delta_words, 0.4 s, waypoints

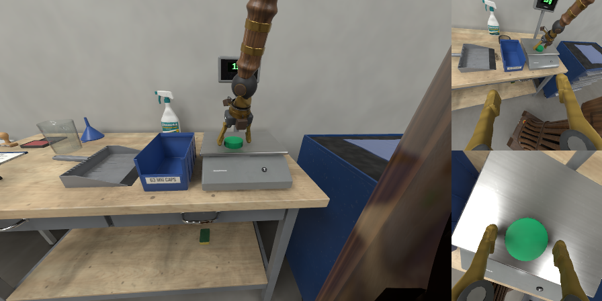R 35 217 533, -8 93 35, 97 0 23, 100. L -244 -22 77, 31 53 79, 90 -42 -7, 100. Camera 1245, 1 44 90, 100 -1 0

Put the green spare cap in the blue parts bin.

R up 1 away 1 tipaway 0 close 38 L right 0
